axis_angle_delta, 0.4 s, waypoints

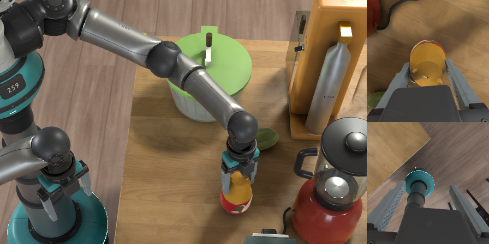R 397 -68 282, 0 0 -100, 0 -100 0, 80. L 552 308 120, 8 -3 -100, -29 -96 0, 60. Camera 995 -283 1418, -43 39 -82, 67 74 0

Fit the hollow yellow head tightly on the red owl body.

right position: 0.0 0.0 0.0
left position: 0.0 0.0 -0.5; rotation: 0.44 -0.69 -0.58 0.7; gripper: 5.5
